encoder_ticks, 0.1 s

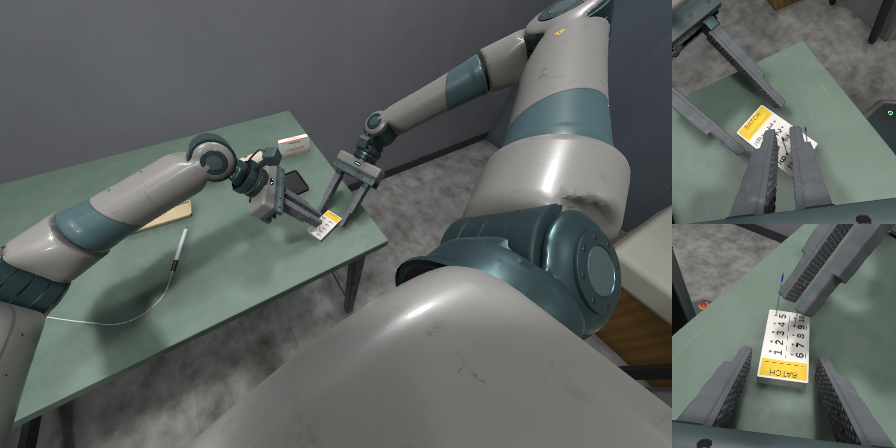R joints -55 112 22 117 154 -46 73, 411 -279 820, -16 76 -63, 98 21 0, 66. L joints 74 6 -80 103 96 -67 -31, 406 -221 861, -35 -53 -77, -84 55 1, 14. Torso joints 597. Camera 111 -48 1312, 45 -36 -82, -63 -78 0
1426,3327,2295,3376,3801,1524,2882,66,2893,2114,1143,3216,3142,1285,1694,14,597

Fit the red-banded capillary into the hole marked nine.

1430,3326,2293,3375,3800,1520,2884,76,2907,2112,1152,3219,3154,1278,1703,14,597
